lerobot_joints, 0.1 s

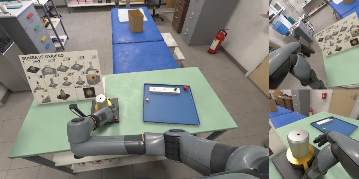R joints 34 -2 -76 81 -12 -109 157, 478 104 86, 50 18 -85, 35 -94 0, 96, tips 17 -12 122, 29 105 123, 6 106 125, -13 40 66. L joints -23 71 63 142 82 -104 44, 358 421 456, -1 0 -100, -95 -30 1, 96, tips 17 13 122, 29 -106 123, 6 -107 125, -18 -107 121. Torso joints 768. Base. Head -8 50. Camera 126 -11 678, 63 -9 -77, -14 -99 0
{"right_j1.pos": 33.7, "right_j2.pos": -1.5, "right_j3.pos": -75.9, "right_j4.pos": 81.2, "right_j5.pos": -12.2, "right_j6.pos": -109.3, "right_j7.pos": 157.2, "right_grip.pos": 100, "right_thumb_x.pos": 16.6, "right_thumb_y.pos": -12.3, "right_thumb_z.pos": 122.0, "right_index_x.pos": 29.0, "right_index_y.pos": 105.2, "right_index_z.pos": 123.4, "right_middle_x.pos": 5.6, "right_middle_y.pos": 106.1, "right_middle_z.pos": 124.7, "right_ring_x.pos": -13.1, "right_ring_y.pos": 40.1, "right_ring_z.pos": 66.2, "left_j1.pos": -22.8, "left_j2.pos": 70.8, "left_j3.pos": 63.1, "left_j4.pos": 142.0, "left_j5.pos": 82.1, "left_j6.pos": -103.5, "left_j7.pos": 43.5, "left_grip.pos": 100, "left_thumb_x.pos": 16.9, "left_thumb_y.pos": 12.7, "left_thumb_z.pos": 121.9, "left_index_x.pos": 29.1, "left_index_y.pos": -106.0, "left_index_z.pos": 123.5, "left_middle_x.pos": 5.6, "left_middle_y.pos": -106.9, "left_middle_z.pos": 124.6, "left_ring_x.pos": -18.0, "left_ring_y.pos": -107.0, "left_ring_z.pos": 121.0, "t1.pos": 768.2, "forward.pos": 0.0, "left.pos": 0.0, "turn_left.pos": 0.0, "pan.pos": -7.9, "tilt.pos": 50.3}

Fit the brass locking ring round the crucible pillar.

{"right_j1.pos": 32.5, "right_j2.pos": -1.6, "right_j3.pos": -75.6, "right_j4.pos": 82.2, "right_j5.pos": -13.6, "right_j6.pos": -110.1, "right_j7.pos": 156.5, "right_grip.pos": 100, "right_thumb_x.pos": 16.5, "right_thumb_y.pos": -12.3, "right_thumb_z.pos": 122.4, "right_index_x.pos": 28.8, "right_index_y.pos": 105.3, "right_index_z.pos": 123.4, "right_middle_x.pos": 5.6, "right_middle_y.pos": 105.9, "right_middle_z.pos": 124.7, "right_ring_x.pos": -13.4, "right_ring_y.pos": 40.9, "right_ring_z.pos": 65.4, "left_j1.pos": -22.8, "left_j2.pos": 70.9, "left_j3.pos": 63.0, "left_j4.pos": 142.0, "left_j5.pos": 82.1, "left_j6.pos": -103.5, "left_j7.pos": 43.6, "left_grip.pos": 100, "left_thumb_x.pos": 16.8, "left_thumb_y.pos": 12.6, "left_thumb_z.pos": 122.0, "left_index_x.pos": 29.1, "left_index_y.pos": -106.0, "left_index_z.pos": 123.5, "left_middle_x.pos": 5.6, "left_middle_y.pos": -106.9, "left_middle_z.pos": 124.6, "left_ring_x.pos": -18.0, "left_ring_y.pos": -107.0, "left_ring_z.pos": 121.0, "t1.pos": 768.4, "forward.pos": 0.0, "left.pos": 0.0, "turn_left.pos": 0.0, "pan.pos": -7.8, "tilt.pos": 50.3}
